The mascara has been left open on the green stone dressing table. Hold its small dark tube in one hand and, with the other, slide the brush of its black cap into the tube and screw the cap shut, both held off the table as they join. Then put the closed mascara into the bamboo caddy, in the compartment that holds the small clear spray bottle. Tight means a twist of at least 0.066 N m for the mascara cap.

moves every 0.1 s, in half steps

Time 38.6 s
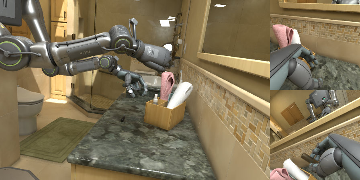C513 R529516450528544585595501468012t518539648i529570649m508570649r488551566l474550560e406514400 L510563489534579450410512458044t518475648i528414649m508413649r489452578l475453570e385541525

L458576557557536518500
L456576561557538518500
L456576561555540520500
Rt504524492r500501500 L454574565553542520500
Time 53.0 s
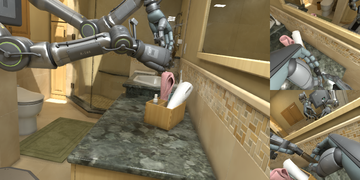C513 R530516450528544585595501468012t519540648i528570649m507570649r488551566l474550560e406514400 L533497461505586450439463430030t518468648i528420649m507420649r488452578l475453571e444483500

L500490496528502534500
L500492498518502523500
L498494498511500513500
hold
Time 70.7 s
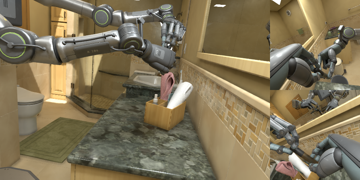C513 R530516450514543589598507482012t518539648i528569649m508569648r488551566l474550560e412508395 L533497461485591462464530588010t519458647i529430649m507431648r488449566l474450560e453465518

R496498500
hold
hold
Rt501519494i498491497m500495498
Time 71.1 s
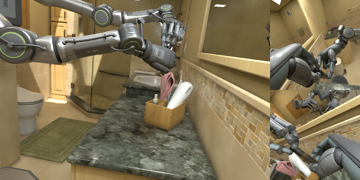C513 R530516450513543589598507482012t518539648i528569649m508569648r488551566l474550560e413508395 L533497461485591462464530588010t519458647i529430649m507431648r488449566l474450560e453465518

R496496498500500502500t500506498i499497499m500498499
Rt500499500i500501500m500501500 Lt494487495
R496496500500500500500
Ri500501500m500501500 L492492501
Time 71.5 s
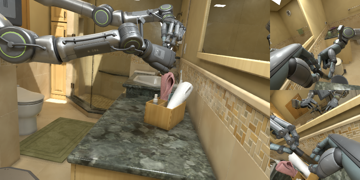C513 R530516450513543589598508482016t518537648i528571649m508570649r488551566l474550560e413508394 L533497461485591462464530588010t515458647i529432649m507429649r488449566l474450560e453465518

R496498500t500500499i500501500m500501500 L494486504t500492498i498504499m500504499
Rt500498500i500503500m500503500 L497468510t503492498m500506498
Rt500494500i500507500m500507500r500498503l501498502 L501454520502498500500t504492498i499503499
Rt500492500i500510500m500510500r500499504l500499504 L505452540510490507500
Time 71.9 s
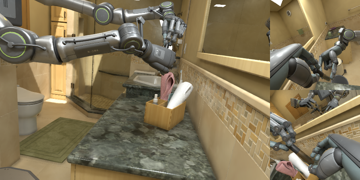C513 R530516450513543589598507482024t518533648i528576649m508575648r488550568l474549562e413508395 L534492463485592463464530588011t514459647i528432649m508428649r488449566l474450560e453462519

Ri500508500m500509501r500497505l501498507 L510466563517480513500
Rr500498507l500499504 L513498579527466520500
Rr500500505 L512534585532456524500t503491497
Rr500501504l500500502 L508562587534450524500
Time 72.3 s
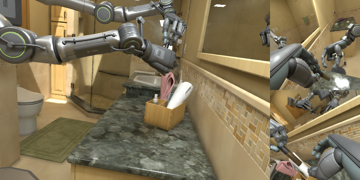C513 R530516450513543589598507482036t518529648i528582649m508582649r488548575l474548567e413508394 L537493476480594473445512583011t515459647i528432649m508429649r488449566l474450560e454460523

Rr500500503 L508574587533446522500t503489497i499505498m500506497
L506578585531442518500t503487497i498507498m500507497
Rl501500502 L506576585531440516500t503486496i498508497
Rr500500501 L506574585529438512500
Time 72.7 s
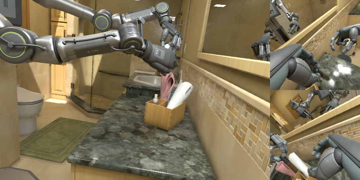C513 R530516450513543589598507482036t518529648i528582649m508582649r488548578l474548569e413508394 L538506491477596482421492561011t516459647i528432649m508429648r488449566l474450560e451470529

L504572584528436508500
Rl500499501 L504572584524434504500m499507497
L502570586522434499500
L502568586520434495500
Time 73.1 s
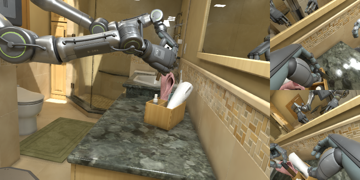C513 R530516450513543589598507482036t518529648i528582649m508582649r488548579l474547571e413508394 L540518505479597487405483527010t517459647i528432649m507430648r488449566l474450560e446482534

L500564586518434493500
L498562586517434489500
Rl501500500 L496560586515434483500
L492562586513436479500
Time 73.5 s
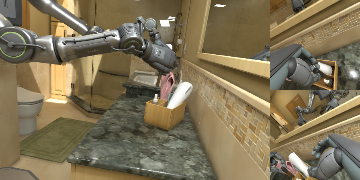C513 R530516450513543589598507482036t518529648i528582649m508582649r488548579l474547571e413508394 L541528518488599489401487494010t517459647i528432649m507430648r488449566l474450560e439493538

L490564584512438475500t504486496
L489568575510444475500
L488572561508454476500
L489566541505468482500
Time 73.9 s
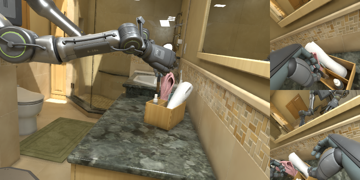C513 R530516450513543589598507482036t518529648i528582649m508582649r488548579l475547571e413508394 L540540532505600494409502459010t518459648i528431649m507430648r488449566l474450560e430505541

L493554522
L495536508502492494500
L496522502
hold
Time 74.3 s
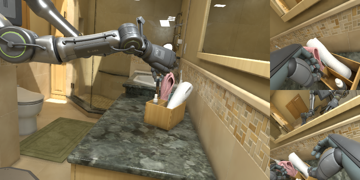C513 R530516450513543589598507482036t518529648i528582649m508582649r488548579l475547571e413508394 L540547534509599495411506454010t519459648i528431649m507430648r488449566l474450560e427510540

L496502498
hold
hold
Lt501486496
hold
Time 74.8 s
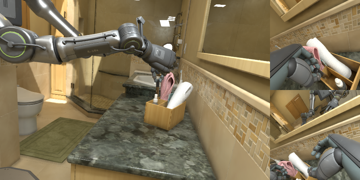C513 R530516450513543589598507482036t518529648i528582649m508582649r488548579l475547571e413508394 L540547534509599495411506455010t519459648i528431649m507430648r488449566l474450560e426510540

hold
hold
L498496496
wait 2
L498496498
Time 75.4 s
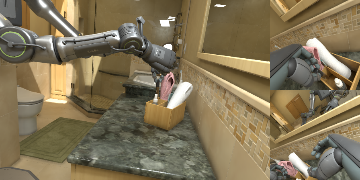C513 R530516450513543589598507482036t518529648i528582649m508582649r488548579l475547571e413508394 L540548534509599495411506455010t518459648i528431649m507430648r488449566l474450560e427510540

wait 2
L498504500
L500518500
L502542500498500498500
L506564500496500498500
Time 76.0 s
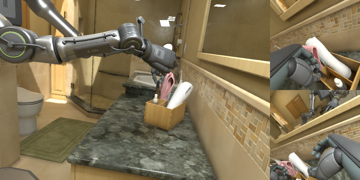C513 R530516450513543589598507482036t518529648i528582649m508582649r488548579l475547571e413508394 L540550534509599495411506455010t518459648i528431649m507430648r488449566l474450560e426510539

L506580500
L506586498
L506588494
L505586492t500486495m500505498
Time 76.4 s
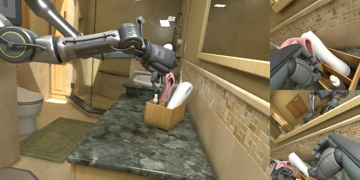C513 R530516450513543589598507482036t518529648i528582649m508582649r488548579l475547571e413508394 L542564534509599493411506455010t518459648i528431649m507430648r488449567l474450560e427511537

L505578492t501484495m500506498
L502566494
L502552496
L500542496
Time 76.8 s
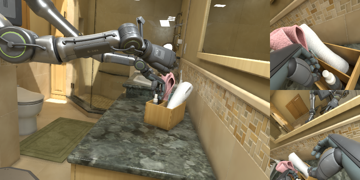C513 R530516450513543589598507482036t518529648i528582649m508582649r488548579l475547571e413508394 L543577533510599494411506455010t518458648i528431649m507430649r488449567l474450560e429509533

L498532496
L496526496
L496518496
L498512496
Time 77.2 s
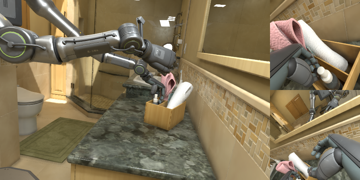C513 R530516450513543589598507482036t518529648i528582649m508582649r488548579l475547571e413508394 L544582533510599494411506455010t518458648i528431649m507430649r488449567l474450560e431507530

L498508498
L496506500
hold
L494500500
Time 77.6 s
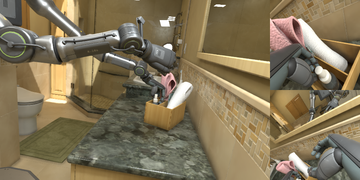C513 R530516450513543589598507482036t518529648i528582649m508582649r488548579l475547571e413508394 L544584533510599494411506455010t518458648i528431649m507430649r488449567l474450560e432505529

hold
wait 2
L494496500
hold
L494496500
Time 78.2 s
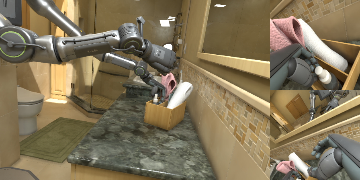C513 R530516450513543589598507482036t518529648i528582649m508582649r488548579l475547571e413508395 L544584533510599494411506454010t518458648i528431649m507430649r488449567l474450560e433505529

hold
L494494498
hold
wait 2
L494496500m500507497
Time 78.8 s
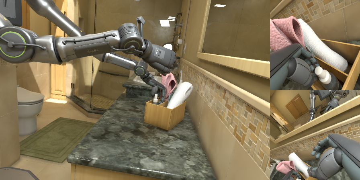C513 R530516450513543589598507482036t518529648i528582649m508582649r488548579l475547571e413508394 L544584532510599494411506454010t518458648i528431649m507430649r488449567l474450560e433505529

L492498499t501486496i499507498m500506498r499500501l500500501
L492500499500502500500t501494498i499502499m500501499r499500504l501503503
Lt500502500i500496500m500497500r500503509l502504506
Lt500505500i500495500m500496500r500502506l501502505
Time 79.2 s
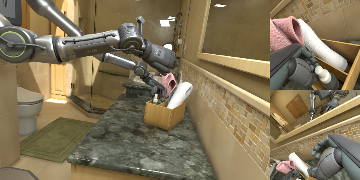C513 R530516450513543589598507482036t518529648i528582649m508582649r488548579l475547571e413508394 L544584533510599494411506455012t518459648i528429649m507429649r488450571l475453564e433505529

L492496499500498500500t500505501i500496500m500496501l500500504
L494488500r500500502l500500502
L492474499t500501500m501498500r500500502l500500502
L490460501r500500502l501500502
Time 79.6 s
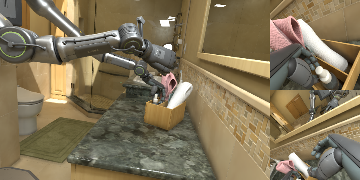C513 R530516450513543589598507482036t518529648i528582649m508582649r488548579l475547571e413508394 L544583533510599494411506454021t518464648i528425649m507425649r488451576l474454568e432506530

L490436503r500500502l501500502
L486414505r500500502l501500502
L480390505m499501500r500501502
L470382502
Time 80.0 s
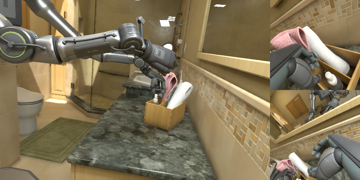C513 R530516450513543589598507482036t518529648i528582649m508582649r488548579l475547571e413508394 L542569534511599494411507454021t518463648i528425649m508425649r488452578l475454570e427511535

L450390499
L430406495
L416428490
L413444488
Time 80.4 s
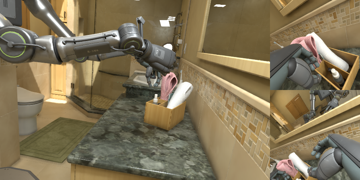C513 R530516450513543589598507482036t518529648i528582649m508582649r488548579l475547571e413508394 L532554533511599494411507454020t518463648i528425649m507425649r488452579l475454571e419517541

L423460489
L440474492
L462486493
hold
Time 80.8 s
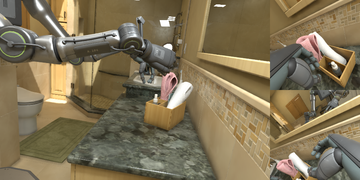C513 R530516450513543589598507482036t518529648i528582649m508582649r488548579l475547571e413508394 L523550532511599494411507454020t518463648i528425649m507425649r488452579l475454571e412523543

hold
hold
hold
hold
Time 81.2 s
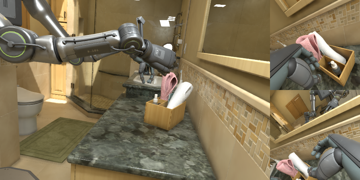C513 R530516450513543589598507482036t518529648i528582649m508582649r488548579l475547571e413508394 L522550532510599494411506454020t518463648i528425649m507425649r488452579l475454571e412523543

L496496500
hold
hold
hold
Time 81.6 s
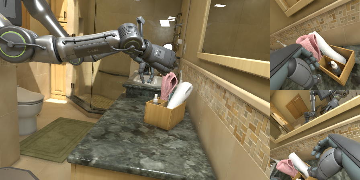C513 R530516450513543589598507482036t518529648i528582649m508582649r488548579l475547571e413508394 L522550532510599494411506454020t518463648i528425649m507425649r488452579l475454571e412523543

hold
hold
hold
hold
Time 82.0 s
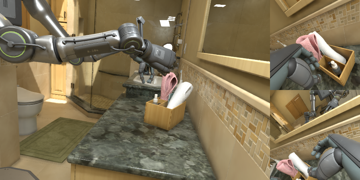C513 R530516450513543589598507482036t518529648i528582649m508582649r488548579l475547571e413508394 L522550532510599494411506454020t518463648i528425649m507425649r488452579l475454571e412523543

done
